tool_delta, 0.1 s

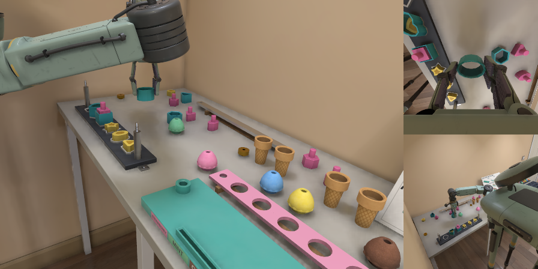R -168 245 886, 1 100 1, 93 -1 37, 54. Base. Camera 370, 2 41 91, 100 -6 0

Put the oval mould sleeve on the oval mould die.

R452462496502499490491 B500500500
